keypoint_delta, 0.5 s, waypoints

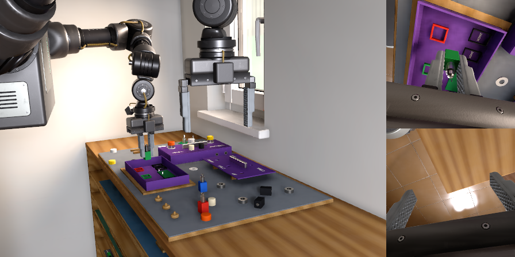R 41 146 736, -1 100 0, 96 1 27, 110. L -164 342 1264, 0 100 1, 88 0 48, 19. Base. Camera 420, -1 21 98, 100 4 0

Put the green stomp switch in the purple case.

R500500500 L502508432485500487517500508 B500500500
